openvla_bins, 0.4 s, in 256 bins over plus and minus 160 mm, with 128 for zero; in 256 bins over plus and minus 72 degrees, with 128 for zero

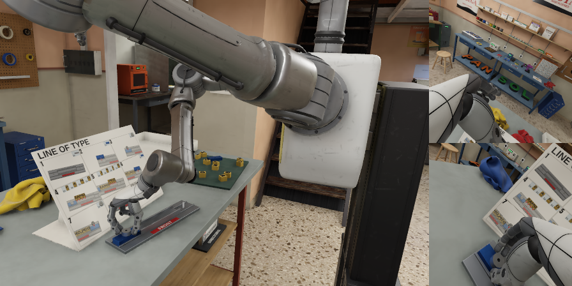R -257 252 901, -4 96 28, -98 -10 19, 30, tips 15 28 134, 25 73 135, 7 74 135, -11 44 71. L -268 -280 776, -21 32 93, 95 -15 26, 104, tips 9 10 133, 25 -112 135, 6 -113 135, -11 -113 131. Base. Camera 542, 4 -96 -27

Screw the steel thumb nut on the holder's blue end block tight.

128 128 128 130 96 119 75 128 128 128 128 128 128 128 128 128 128 128 128 128 128 128 128 128 128 255 128 128 128 128 128 128 128 128 128 128 128 128 128 128 128
